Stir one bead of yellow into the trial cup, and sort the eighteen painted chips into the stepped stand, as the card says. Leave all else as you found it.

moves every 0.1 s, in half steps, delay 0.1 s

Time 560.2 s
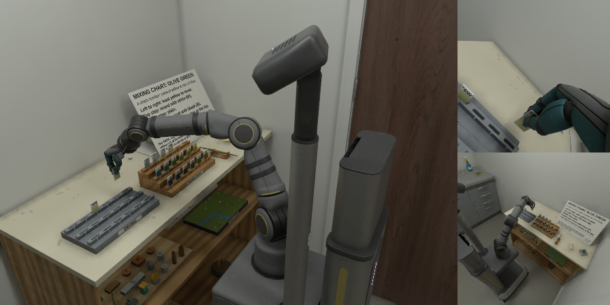C528 R406653514490599506415488551000t513535604i518543606m503544605e513613487

R575462615
R576468619
R576472619
R576474619
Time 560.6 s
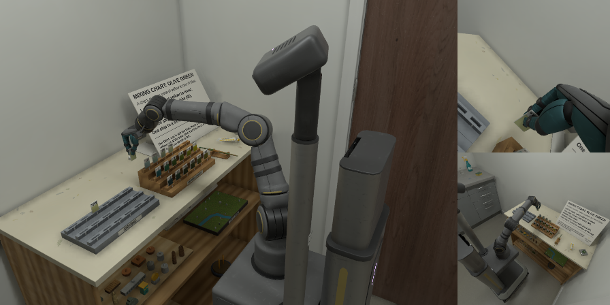C528 R418646532490599506415488551000t513535604i518543606m503544605e520613491

R576474619502500499500
R576474619e525524547
R576472619
R578478618500500500500
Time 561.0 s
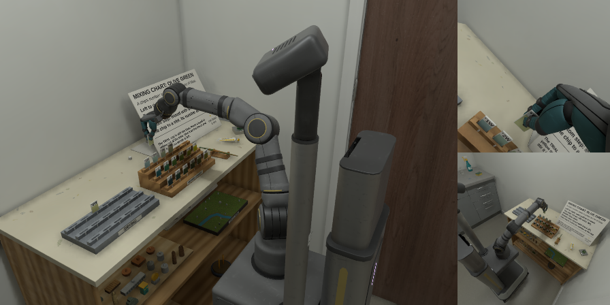C528 R430642551490599506415488551000t513535604i518543606m503544605e524616497

R578488618
R570518606
R556558587
R537584560
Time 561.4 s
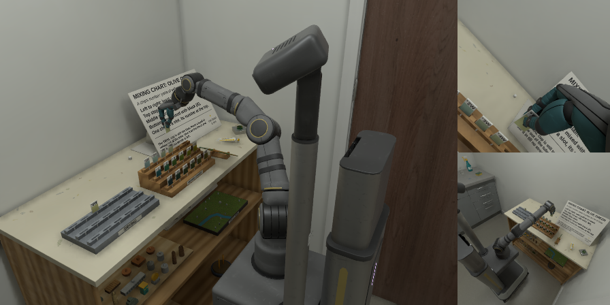C528 R442641569490599506415488551000t513535604i518543606m503544605e526622505

R520588532
R508568512
R503538503
hold
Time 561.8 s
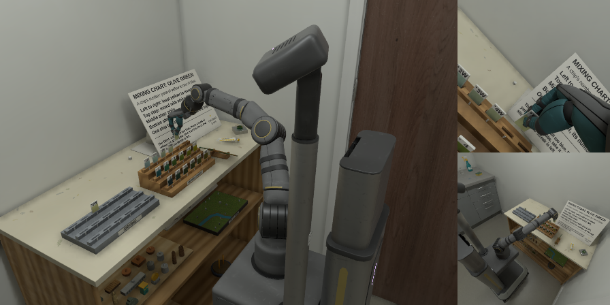C528 R446654575490599506415488551000t513535604i518543606m503544605e530623507

R500504500
hold
hold
R499508498499502502500
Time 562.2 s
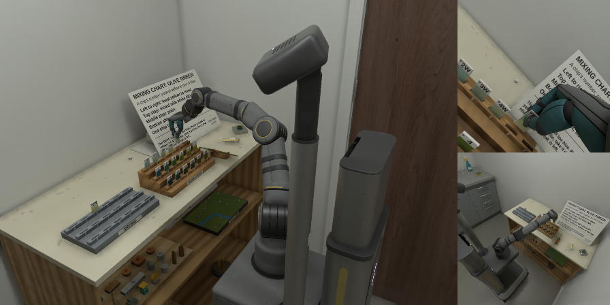C528 R446655575490599506415488551000t513535604i518543606m503544605e530623507

R499518498497506505500e513502502
R499522498
R500522500
R500516500
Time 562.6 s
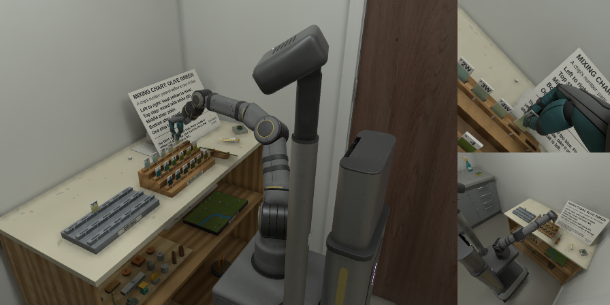C528 R446658575488599505416487553000t513535604i518543606m503544605e532624507

R500516500
R500516500
R500518500
R500514500
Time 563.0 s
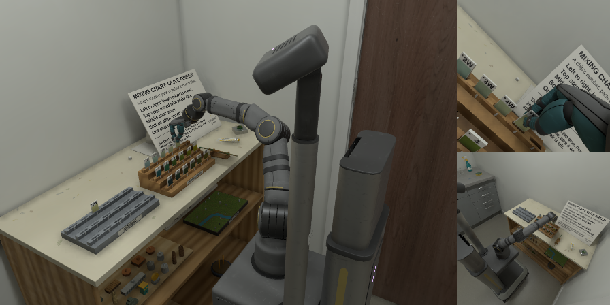C528 R446660575488599505416487553000t513535604i518543606m503544605e532624507

hold
hold
hold
hold
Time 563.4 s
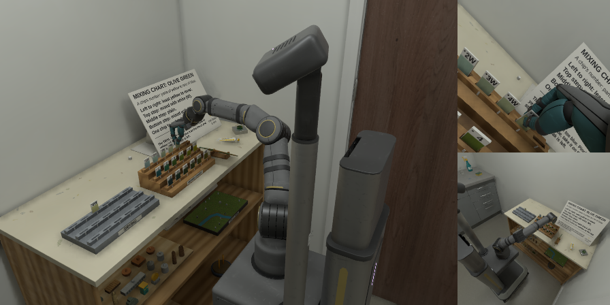C528 R446662575488599505416487553000t513535604i518543606m503544605e532624507

R498504501
R498508501t504525487i497480490m501491496
R498510501t501509497i499493498m500497499
Rt500499500i500501500m500501500
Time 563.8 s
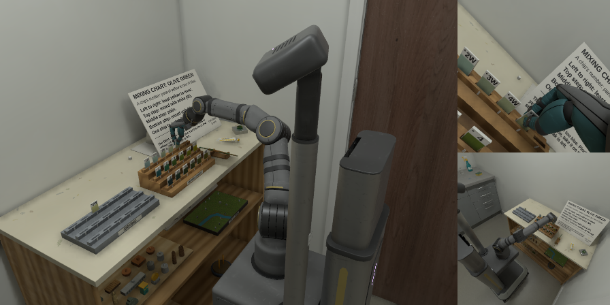C528 R446663575488599505416487553000t513535604i518543606m504544605e532624507

R501502502t500499500i500501500
Rt500499499i500505501m500503500
Rt500500499i500504500m500503500
Rt500496499i500509499m500506500
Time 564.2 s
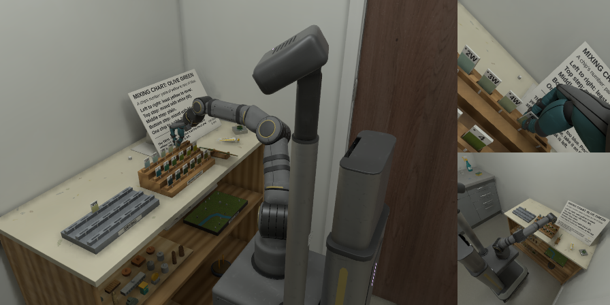C528 R446663575488599505416487553001t513531604i518544606m504546605e532624507

Rt500493500i500513498m500507500
Ri500512499
Rt500496501i500505500
Rt500499500
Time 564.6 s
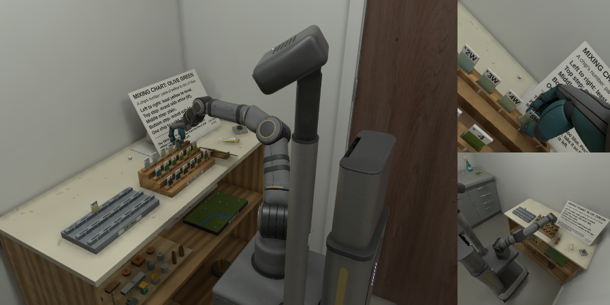C528 R446663575488599505416487553017t513525604i518556605m504553605e532624507

hold
Ri500498500
Ri500499500
hold
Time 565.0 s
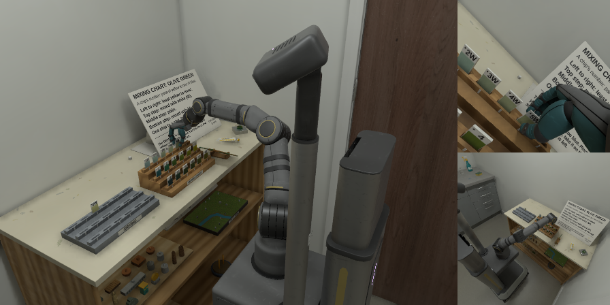C528 R446663575488599505416487553016t513525604i518554605m504554605e532624507

hold
R500480500
R499458498
R497430497
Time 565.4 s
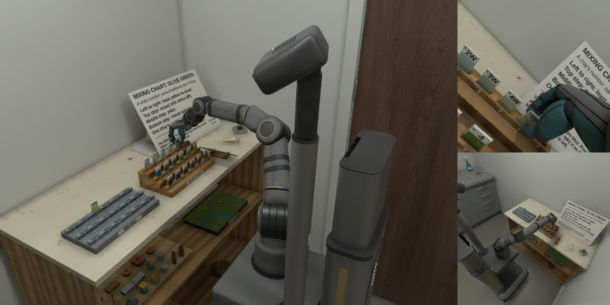C528 R446662575488599505416487553016t513525604i518554605m504554605e532624507

R493412490
R477408467
R461416441
R444446413
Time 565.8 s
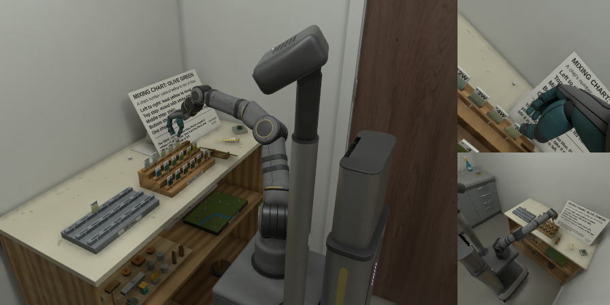C528 R444649572488599505416487553016t513525604i518554605m504554605e528621504

R435478396
R428504388499498498500e488468455
R427518384e485472457
R425522383e481476458
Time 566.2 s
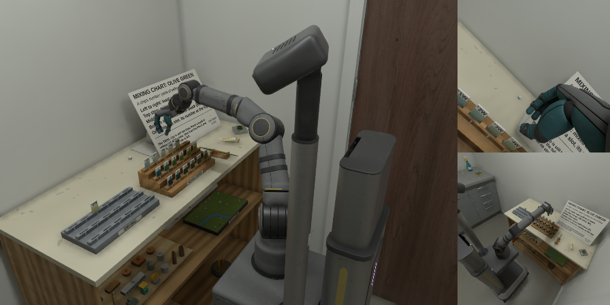C528 R434645556488599505416487553016t513525604i518554605m504554605e526616497

R426524382e475478458
R427524384500498500500
R427524384
R427522384
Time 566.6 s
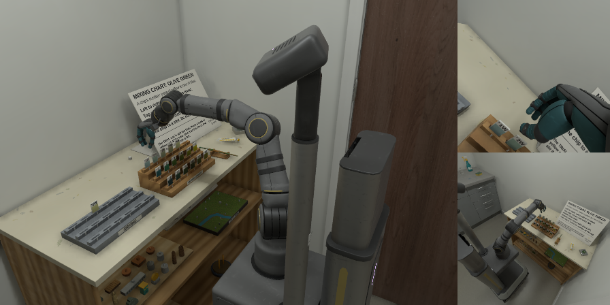C528 R422649537489599505416487552016t513525604i518554605m504554605e521612490

R425522385501498498500
R427522384
R425522385
R427522384
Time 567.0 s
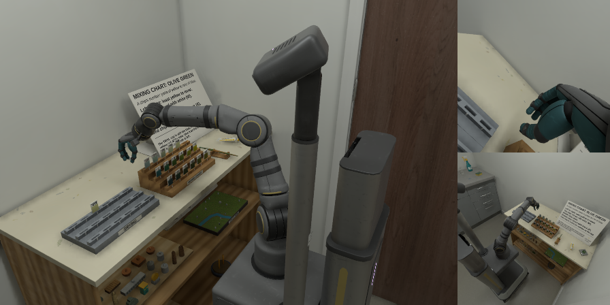C528 R410652518490599506415488552016t513525604i518554605m504554605e514612486

R428524386e442516488
R431524391
R437526402500498500500
R447528416
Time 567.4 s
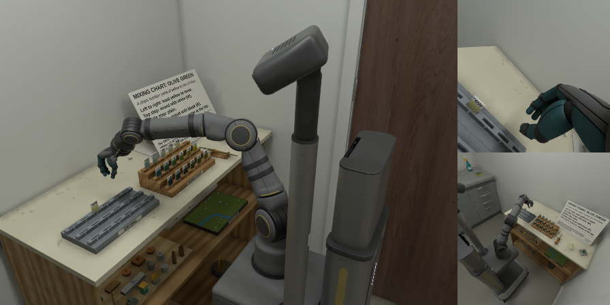C528 R398656500490599506415489552016t513525604i518554605m504554605e504615483

R458532431
R468538451
R479540467500500500500
R488532483
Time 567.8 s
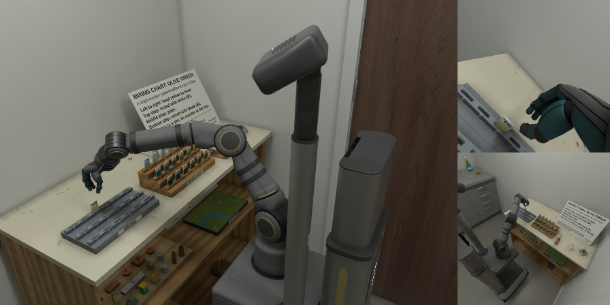C528 R391662489490599506415489551016t513525604i518554605m504554605e498618481

hold
hold
hold
hold
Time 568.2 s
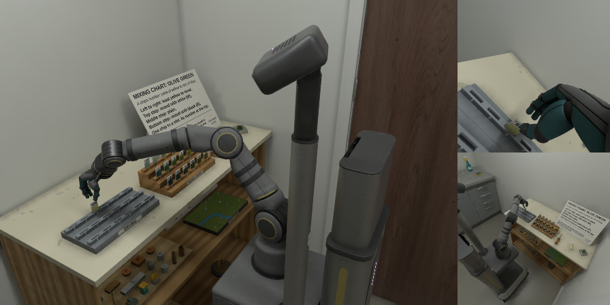C528 R390665488490599506415489551016t513525604i518554605m504554605e497618481

R501518502
R501536502
R501550502
R501550502
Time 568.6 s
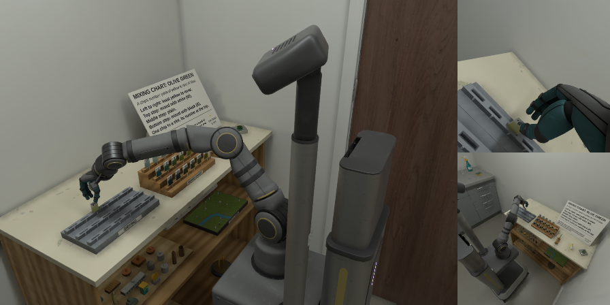C528 R390667488490599506415489551016t513525604i518554605m504554605e497618481

R500536500
R500520500
hold
Rt500501500i500497500m500498500
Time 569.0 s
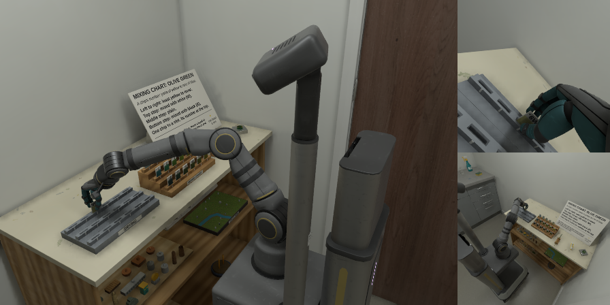C528 R390674488490599506415489551016t513525604i518554605m504554605e496619481

Rt500504500i500495500m500496500
Ri500495500m500496500
Ri500494500m500495500
Rt500503500i500494500m500495500
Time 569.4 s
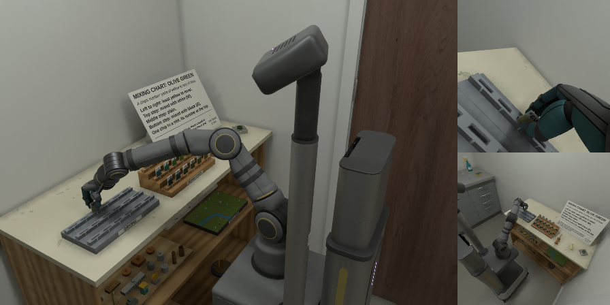C528 R390674488490599506415489551009t513528604i518549606m504550605e496619482

Rt500503500i500494500m500495500
Rt500503500i500495499m500495500
Rt500504500i500497499m500495500
Rt499500500m499500500
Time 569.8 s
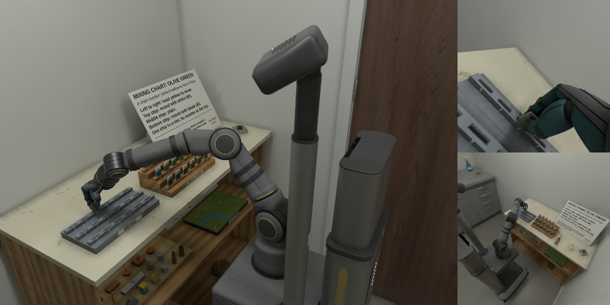C528 R390674488490599506415489551001t513530604i518543606m504544605e496619482

Rt501513495i499491496m500497497
Rt503525488i498482492m500493495
Rt505532481i497477487m501490493
Rt505530482m501490494
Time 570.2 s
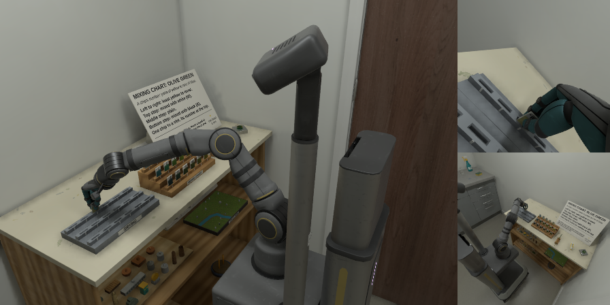C528 R390674488490599506415489551000t513533604i518542605m503543604e496619482

Rt505530483i497476487
hold
Rm501490495
hold
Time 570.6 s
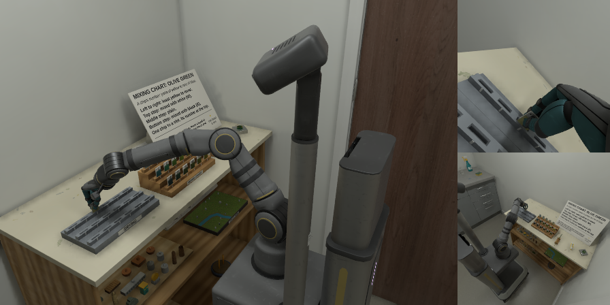C528 R390674488490599506415489551000t513533603i518541605m503543604e496619482

hold
hold
R501480502
R501458502
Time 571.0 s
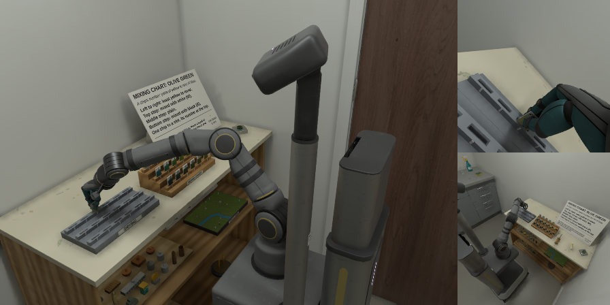C528 R390674488490599506415489551000t513533604i518541605m504543604e496619481

R504426505
R508406512e513492502
R521396533e523488508
R536400558e535484512
